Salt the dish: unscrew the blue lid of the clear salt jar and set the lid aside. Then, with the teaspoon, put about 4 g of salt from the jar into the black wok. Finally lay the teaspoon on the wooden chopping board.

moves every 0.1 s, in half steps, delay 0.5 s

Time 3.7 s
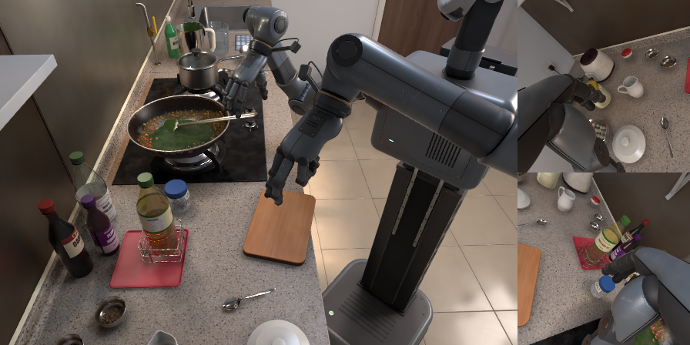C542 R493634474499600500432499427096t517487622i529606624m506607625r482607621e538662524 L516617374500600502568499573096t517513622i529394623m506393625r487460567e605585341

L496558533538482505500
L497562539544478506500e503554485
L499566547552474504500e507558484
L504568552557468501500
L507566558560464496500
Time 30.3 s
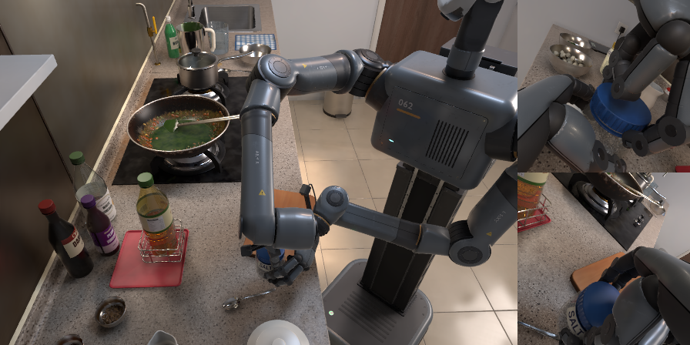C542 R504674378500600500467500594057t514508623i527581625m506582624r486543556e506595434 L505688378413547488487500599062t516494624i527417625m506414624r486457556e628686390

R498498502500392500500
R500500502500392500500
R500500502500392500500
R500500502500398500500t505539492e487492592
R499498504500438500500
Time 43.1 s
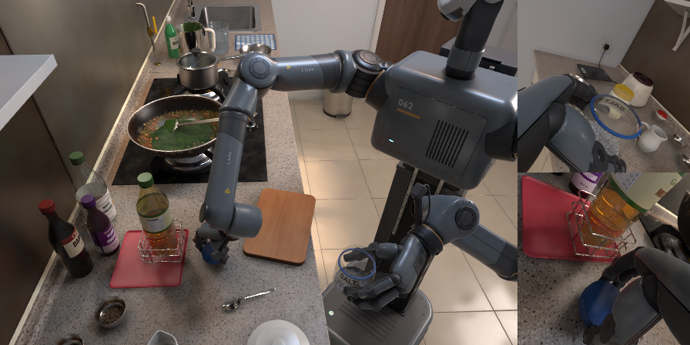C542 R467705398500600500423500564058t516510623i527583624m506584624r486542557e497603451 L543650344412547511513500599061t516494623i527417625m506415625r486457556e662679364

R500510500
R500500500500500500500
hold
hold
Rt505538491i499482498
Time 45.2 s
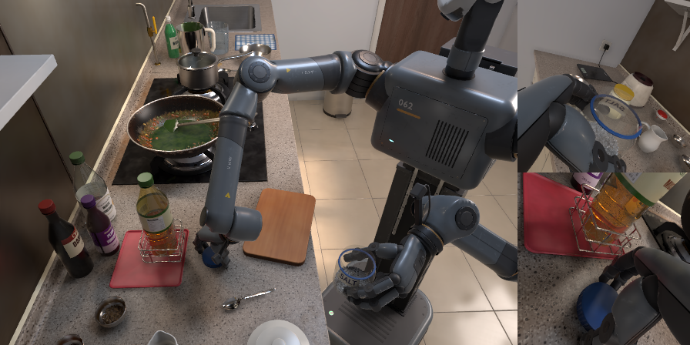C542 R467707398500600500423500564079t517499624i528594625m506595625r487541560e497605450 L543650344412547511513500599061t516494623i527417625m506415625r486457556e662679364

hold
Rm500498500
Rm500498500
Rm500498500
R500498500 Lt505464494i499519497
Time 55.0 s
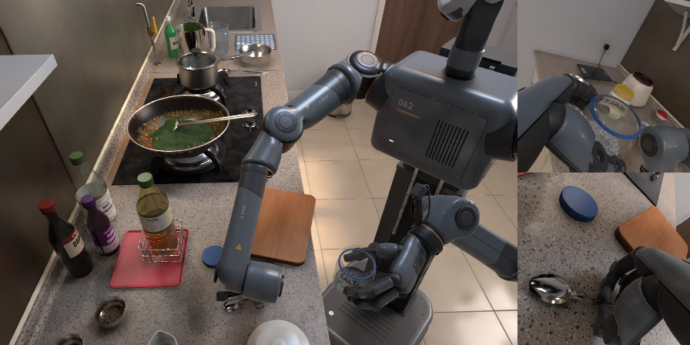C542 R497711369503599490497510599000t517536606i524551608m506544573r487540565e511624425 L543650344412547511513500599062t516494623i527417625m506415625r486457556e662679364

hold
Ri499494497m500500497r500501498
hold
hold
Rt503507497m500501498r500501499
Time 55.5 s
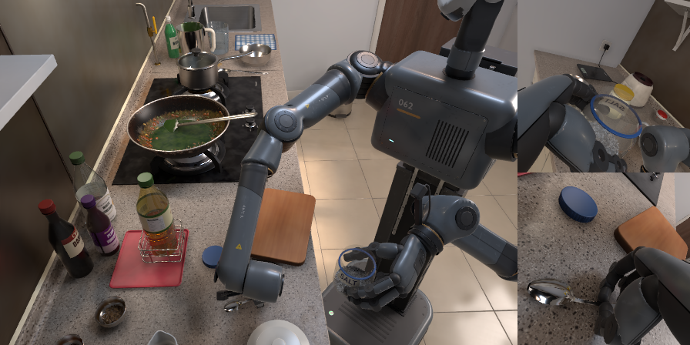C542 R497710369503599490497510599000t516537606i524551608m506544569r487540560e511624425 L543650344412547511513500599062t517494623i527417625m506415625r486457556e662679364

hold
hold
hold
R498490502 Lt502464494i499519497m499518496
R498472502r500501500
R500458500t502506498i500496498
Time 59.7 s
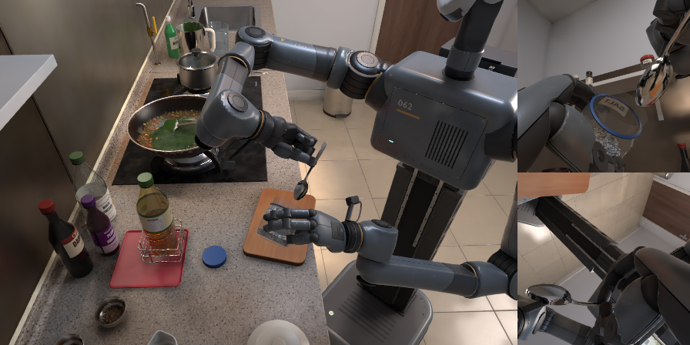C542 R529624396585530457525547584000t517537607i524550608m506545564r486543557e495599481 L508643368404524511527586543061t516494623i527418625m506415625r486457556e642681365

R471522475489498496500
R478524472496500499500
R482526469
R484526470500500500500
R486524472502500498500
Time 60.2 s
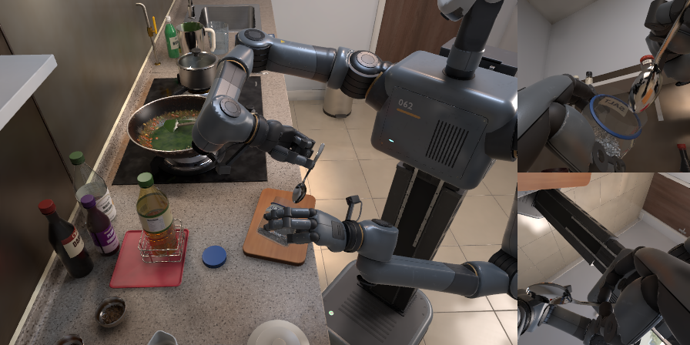C542 R526626393587524456527551582000t517538607i524550608m506545564r486543557e494601479 L508642368404524511527586543061t516494623i527418625m506415625r486457556e642681365

R488522478
R491516487494500503500 L500498500494500503500
R497510496487500509500 L500496498487500507500
R502508500484502511500 L500496498482500510500
R502508500480502512500 L500496498480502512500
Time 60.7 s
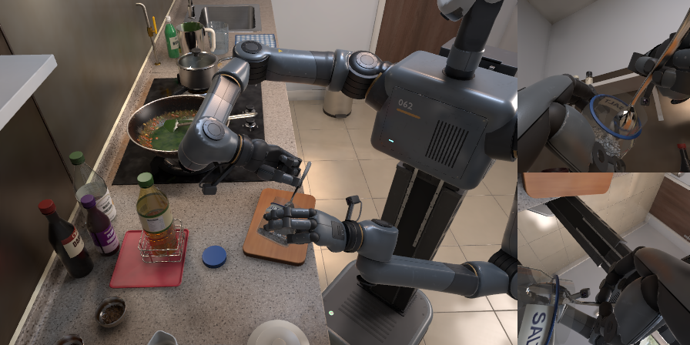C542 R521632386587522456527552581000t517538607i524550608m506545564r486543557e493606470 L508643368404524511527586543061t516494623i527418625m506415625r486457556e642681365

R500510502478500514500 L499494496480502512500
R498512500478500514500 L499494496478500512500
R498512498476500513500 L498494498476500513500
R500512498476500515500 L498494498476500515500e486458462
R500512498476500515500 L500492498476500515500
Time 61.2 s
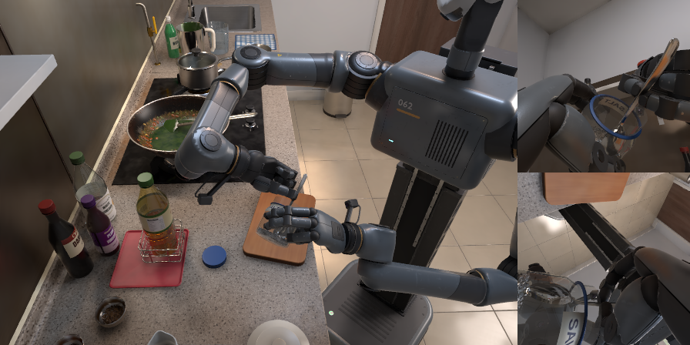C542 R519636383586523454524562575000t517538607i524550608m506545564r486543557e493606472 L508642368402519509521592532061t516494623i527418625m506415625r486457556e643673353

R498512498476500515500 L500494498474500515500
R498512498476500515500 L500494498474500513500e484462470
R499510496476500513500e505494526 L500492498478500512500
R497512496478500512500 L500494498480500512500e484466479
R497508496480500512500 L500494500480502512500
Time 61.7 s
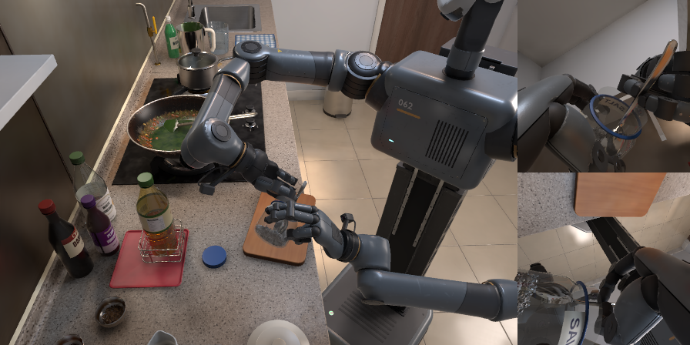C542 R519640383583523449514579559000t517538607i524550608m506545564r486543557e494606479 L507640367400507506508599512061t516494623i527418625m506415625r486457556e640663342

R497508496482500512500 L500494500482500510500
R499506496485500509500 L500496500485500509500
R500502498
R500500500498502502500
hold
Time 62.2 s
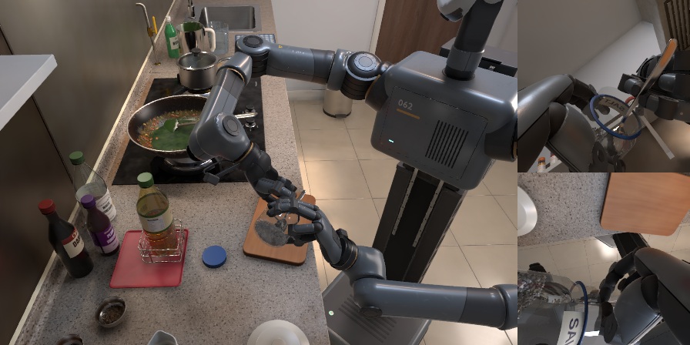C542 R518643382580522444504590542000t517538607i524550608m506545564r486543557e495605486 L507638366400497506497600492061t516494623i527418625m506415625r486457556e636654336

R500500500500500500500
hold
hold
L500500500498500500500
hold
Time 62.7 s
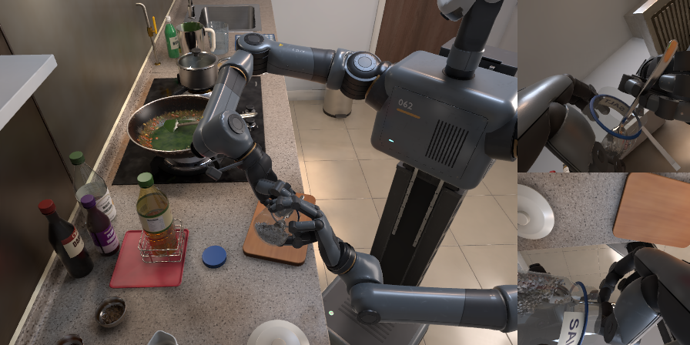C542 R517644381579522442499594535000t517538607i524550608m506545564r486543557e495605488 L507637366400493506492598484061t516494623i527418625m506415625r486457556e635652335

hold
hold
hold
hold
hold
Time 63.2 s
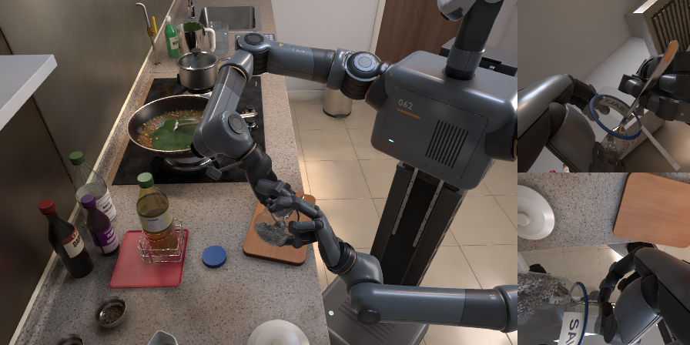C542 R517644381579522442500594535000t517538607i524550608m506545564r486543557e495605488 L507637366400492506491598483061t516494623i527418625m506415625r486457556e635652335

hold
hold
hold
hold
hold
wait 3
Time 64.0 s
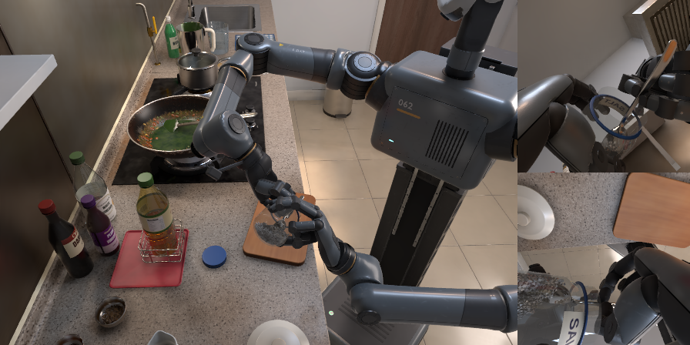C542 R517644381579522442500594535000t517538607i524550608m506545564r486543557e495605488 L507637366400492506491598483061t516494623i527418625m506415625r486457556e635652335

hold
hold
hold
hold
hold
Ri500498499
hold
Rt503507497i500496499
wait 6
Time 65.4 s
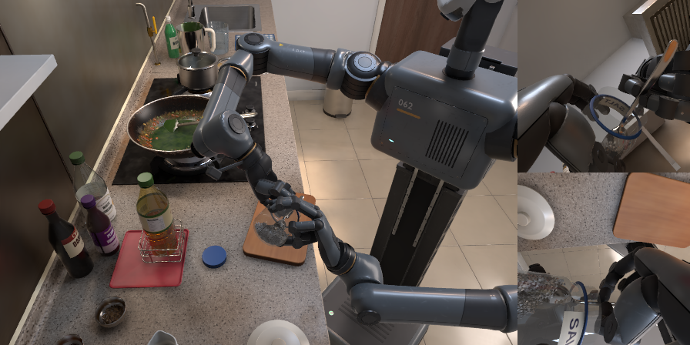C542 R517644381579522442500594535000t517538607i524550608m506545564r486543557e495605488 L507637366400492506491598483061t516494623i527418625m506415625r486457556e635652335

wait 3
R502504500494500503500 L500500500506500497500
R502508500489500504500 L500502500509500494500
R502510500487500507500 L500504500511500494500
R500510500489500506500 L500504500513500493500
R500508500489500506500 L500504500515500491500
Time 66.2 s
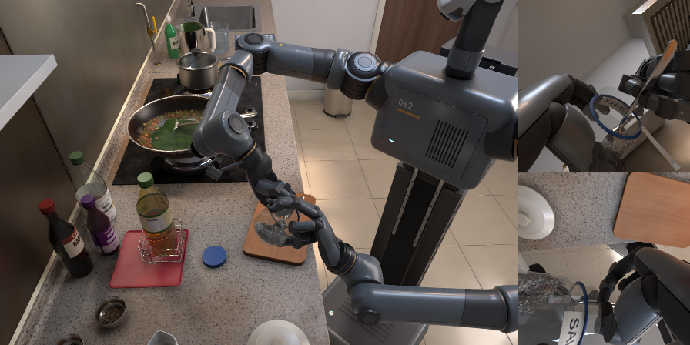C542 R517644381579522442499594534000t517538607i524550609m506545564r486543557e495605488 L507638366400493506492598483061t516494623i527418625m506415625r486457556e635652335

R502506502489500506500 L500504498515500491500
R503504506 L500506498515500491500
R506500509496500501500 L500506500513500491500
R506498509498500500500 L500504500511500494500
R506498509 L502504498511498496500
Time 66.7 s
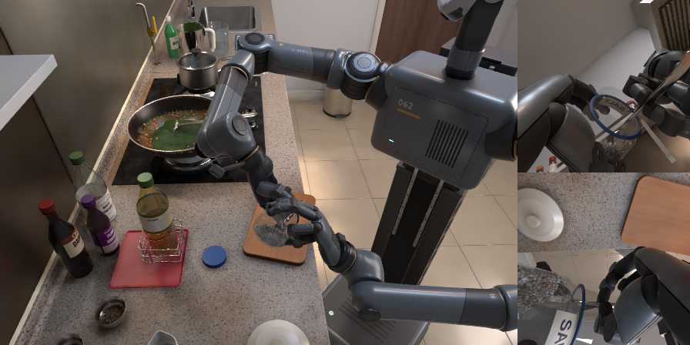C542 R517646381578520440494597525000t517538607i524550609m506545564r486543557e496606491 L507639366400498506498600494061t516494623i527418625m506415625r486457556e636654336

R506496509
R505496507 L500500500502500498500
hold
hold
hold
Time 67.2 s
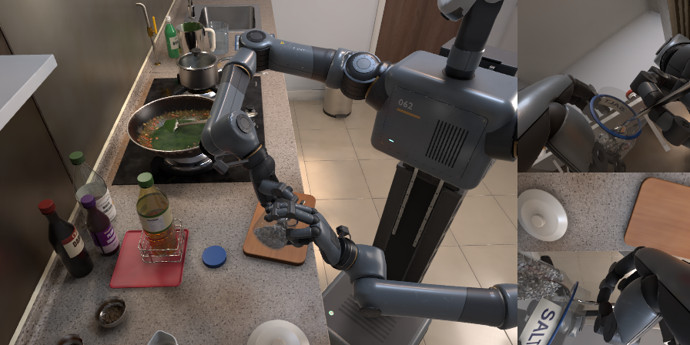C542 R519647382577519440493597521000t517538607i524550609m506545564r486543557e497605494 L507641365400504506505600506061t516494623i527418625m506415625r486457556e638657338

hold
hold
hold
hold
hold
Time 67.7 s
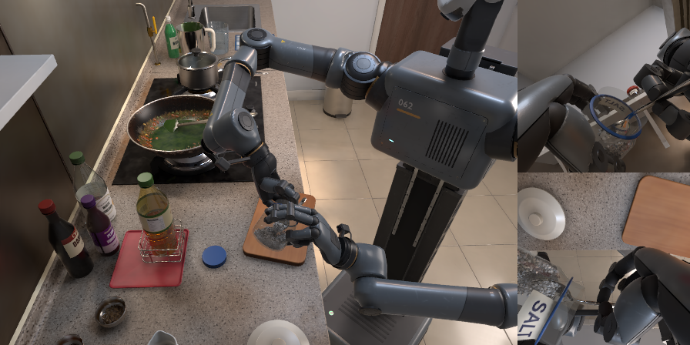C542 R519646383577519440493597521000t517538607i524550609m506545564r486543557e497605495 L506641365400506506506600507061t516494623i527418625m506415625r486457556e638657338

hold
hold
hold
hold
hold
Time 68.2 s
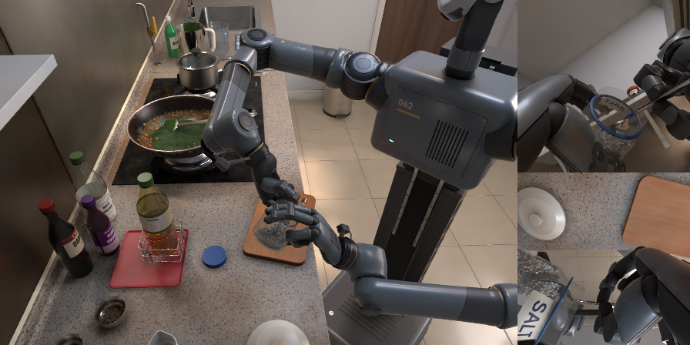C542 R519646383577519440493597521000t517538607i524550609m506545564r486543557e497605495 L507641365400505506506600507061t516494623i527418625m506415625r486457556e638657338

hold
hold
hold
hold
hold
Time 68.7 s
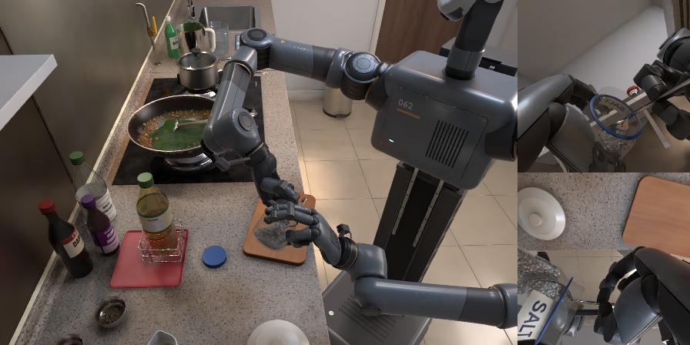C542 R519646383577519440493597521000t517538607i524550609m506545564r486543557e497605495 L507641365400505506506600507061t516494623i527418625m506415625r486457556e638657338

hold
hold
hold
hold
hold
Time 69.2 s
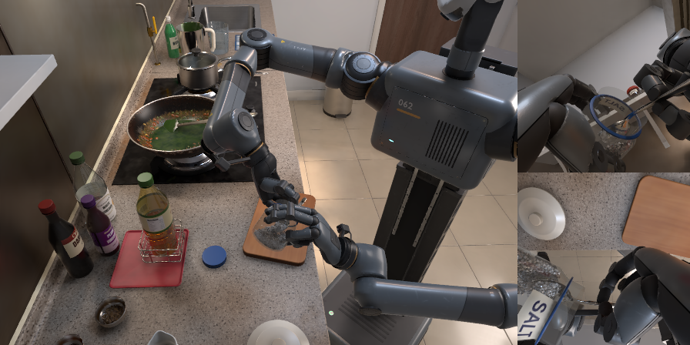C542 R519646383577519440493597521000t517538607i524550609m506545564r486543557e497605495 L507641365400505506506600507061t516494623i527418625m506415625r486457556e638657338

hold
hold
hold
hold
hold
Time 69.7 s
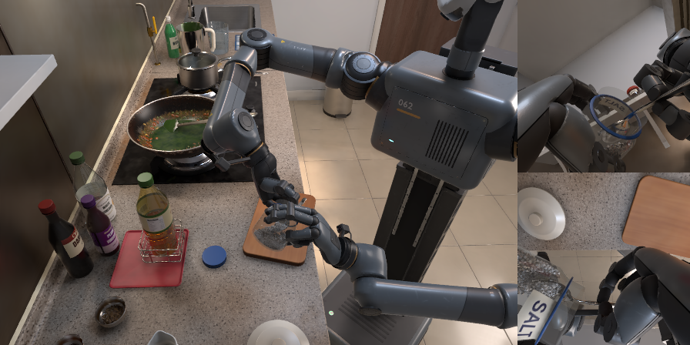C542 R519646383577519440493597521000t517538607i524550609m506545564r486543557e497605495 L507641365400505506506600507061t516494623i527418625m506415625r486457556e638657338

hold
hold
R506496511
R512494522
R516492530502500500500 L502498502
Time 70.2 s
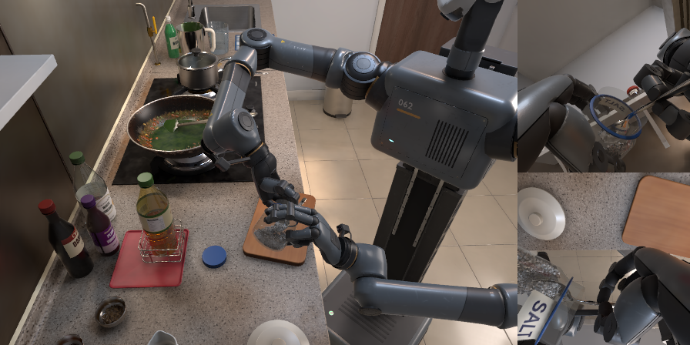C542 R519646383577519440493597521000t517538607i524550609m506545564r486543557e497605495 L507641365400505506506600507061t516494623i527418625m506415625r486457556e638657338

R519492533t502506496
R518494529
R512494522
R506496511
hold
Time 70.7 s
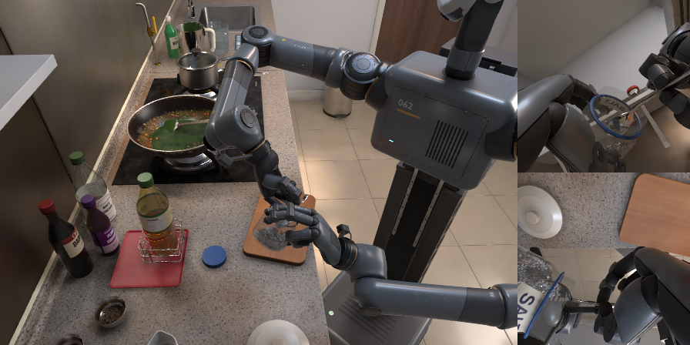C542 R522645388577519440493597522000t517538607i524550609m506545564r486543557e499603499 L507641365400505506506600507061t516494623i527418625m506415625r486457556e638657338

hold
hold
R500500500
hold
R500500502
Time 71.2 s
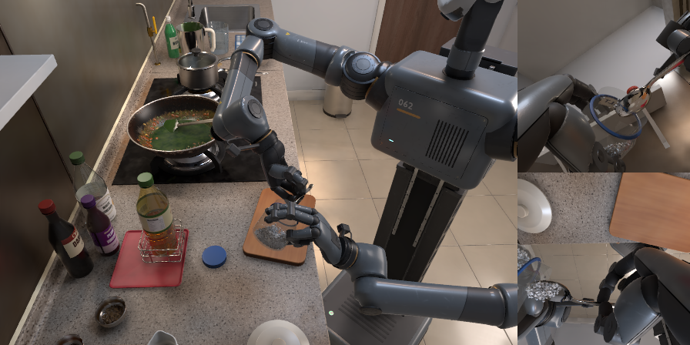C542 R524644392577519440493597522000t517538607i524550609m506545564r486543557e502601503 L507641365400505506506600507061t516494623i527418625m506415625r486457556e638657338

R506500509498500500500
R512500520494500503500
R514498532491500506500
R512498540491502506500
R495496546493506503500
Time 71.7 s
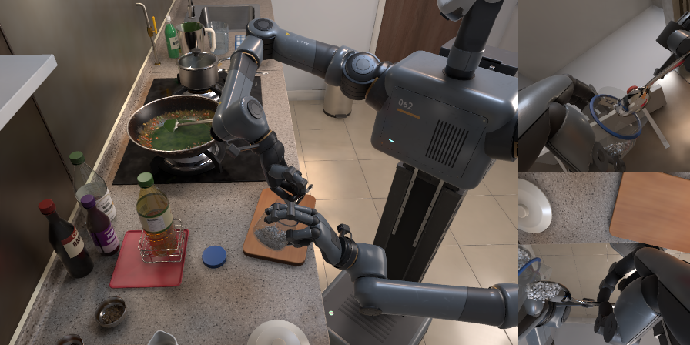C542 R524644392577519440493597522000t517538607i524550609m506545564r486543557e501601503 L507641365400505506506600507061t516494623i527418625m506415625r486457556e638657338

R473494548496512501500
R457492551498514500500
R450490555500516500500
R444488560500518500500
R439488565500518500500 L502500500
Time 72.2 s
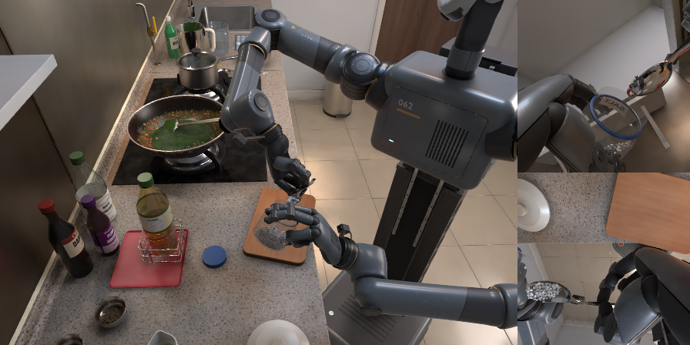C542 R526644401575518437490598516000t517538607i524550609m506545564r486543557e509595513 L507641365400505506506600507061t516494623i527418625m506415625r486457556e638657338

R438488567500520500500e550480529 L504506499510496500500
R438488567500520498500 L508516498520490498500
R439488565500520498500 L511522502526488497500
R438490567502520500500 L512524500530486496500
R438488567502520500500 L512524500532484498500
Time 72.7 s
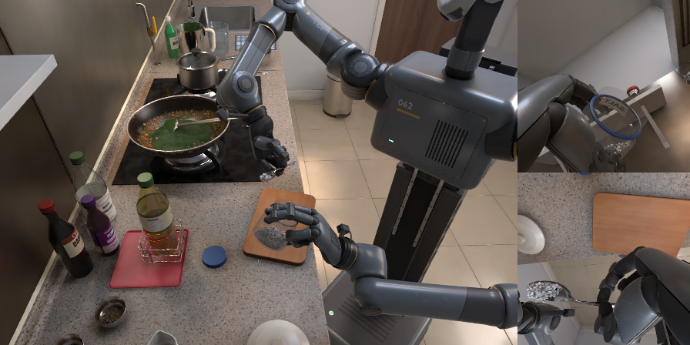C542 R511641416564518426492598517000t517538607i524550609m506545564r486543557e524586524 L507641365400505506506600507061t516494623i527418625m506415625r486457556e638657338

R440488567500520500500 L514526499534484497500
R442494568500520500500 L512526498534486495500
R442498570500520500500 L512526500532486496500
R447506573500520500500 L514524499532484496500
R449510575502520500500 L514526497532484496500
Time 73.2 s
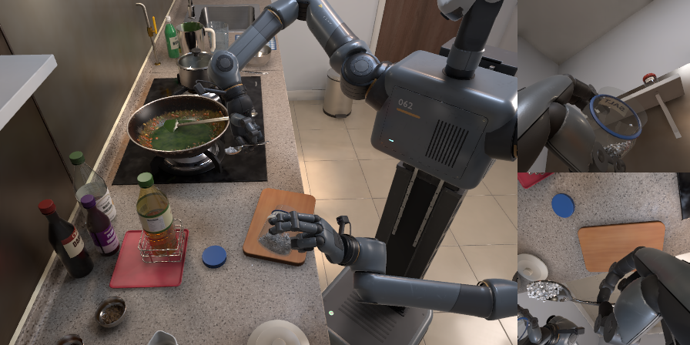C542 R493638434549518414497598518000t517538607i524550609m506545564r486543557e535581529 L509646365400508496506595532061t516494623i527418625m506415625r486457556e641670349

R452512577502520500500 L512524500532484498500
R452514577500520500500 L512524500532484498500
R454514576500520500500 L512524498532486496500
R454514576502520500500 L512524498532486496500e497518549
R454512576502520502500 L512524498532484496500e493512536
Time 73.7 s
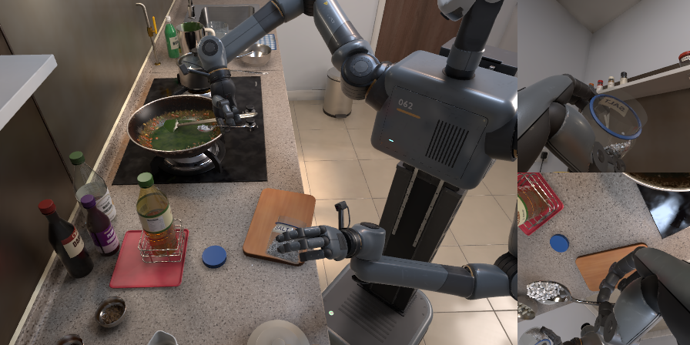C542 R477638453532518407500598519000t517538607i524550609m506545564r486543557e540579531 L513654364402515485503580560061t516494623i527418625m506415625r486457556e644681366

R451512575500520502500 L512524498532484496500e490506524
R451514575500520500500 L512524498532484498500e491502516
R453514574502520500500 L512524498532486496500e490502512
R456514570508520500500 L512524498534486495500e488502511
R463512560516518501500 L512524498534484495500e485502509
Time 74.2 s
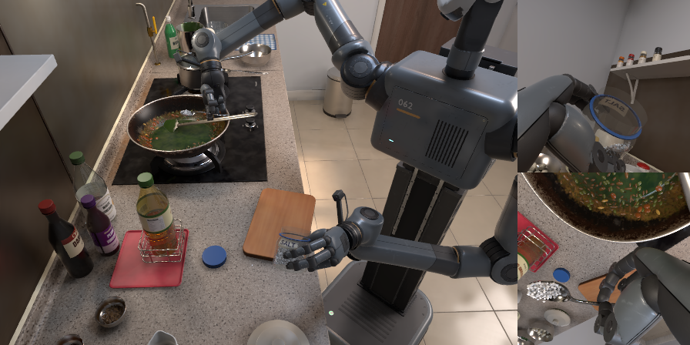C542 R463642474514518403504598519000t517538607i524550609m506545564r486543557e540580531 L516661363405523477495558581061t516494623i527418625m506415625r486457556e644687380

R479508537526514499500 L512522498532484496500e485500507
R494506513533508500500 L513522495532484496500e485500509
R500504502535506499500 L513524495532486496500e487502519
R502504500535504499500 L511524496532486496500e487502515
R502504500535504499500 L509518496526488497500e486498503
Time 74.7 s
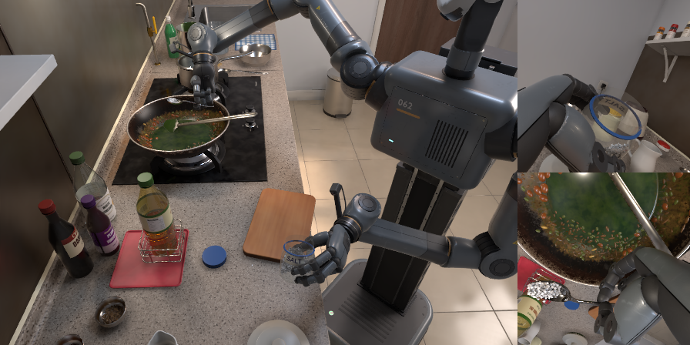C542 R450646494496524403507597524000t517538607i524550609m506545564r486543557e536582530 L520668362410534473484531594061t516494623i527418625m506415625r486457556e641687383

R502504500534504497500 L508512498520490498500e491498504
R502504500534504497500 L504508499512494498500
R502504500534504497500
R502506500535504499500
R502506498533504500500
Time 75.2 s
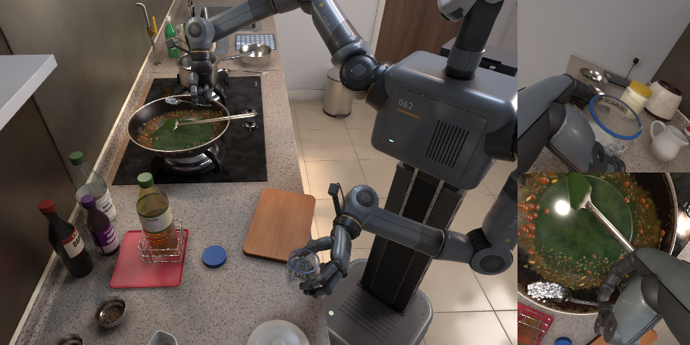C542 R449648496491553415510585552000t517538607i524550609m506545564r486543557e537577528 L523675361415545473472504596061t515494623i527418625m506415625r486457556e637687385

R502506498532504498500
R502508498534504497500
R502508498534504497500
R502506498534502497500
R502506498534502497500
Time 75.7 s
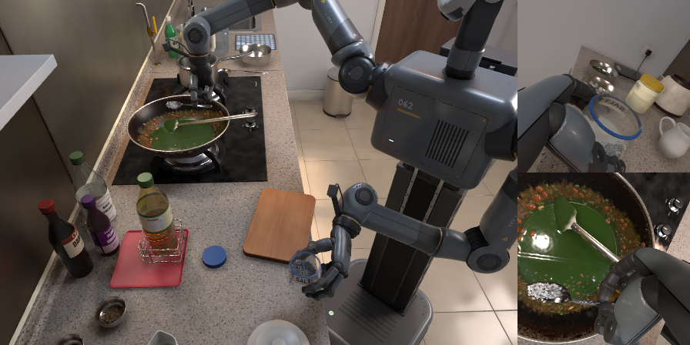C542 R449651497488578439515562577000t517538607i524550609m506545564r486543557e536573523 L523676361416547473469500595061t515494623i527418625m506415625r486457556e636687387

R502506498534504497500
R502508498533504500500
R500508498533504500500
R502510498532504498500
R500508498530504498500
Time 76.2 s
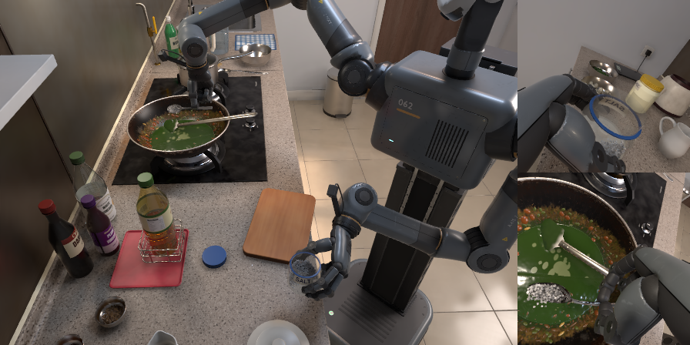C542 R450653497489593464518537591000t517538607i524550609m506545564r486543557e530572519 L523676361416547473469500595061t515494623i527418625m506415625r486457556e636687386

R500508498528504499500
R502506500526504499500
R502506500522502500500
R502506498518502500500
R502504498514502499500
